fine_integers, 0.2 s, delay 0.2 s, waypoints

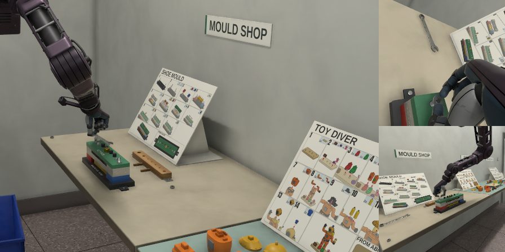R 317 -151 96, 0 0 -100, 86 50 0, 5, tips 15 26 90, 16 50 91, 5 38 54, -9 35 48, -18 35 44. Base. Camera -592 -1534 594, 67 69 -27, 72 -69 4
31670,-15132,9646,-15645,-27225,35,473,1462,2632,9037,1561,4953,9123,522,3777,5408,-873,3526,4809,-1823,3483,4351,0,0,0

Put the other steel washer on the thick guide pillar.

31808,-14988,9446,-15579,-27213,-56,15,1545,3117,8835,1623,4552,8921,524,3778,5399,-792,3454,4883,-1792,3484,4336,-10,-43,-3
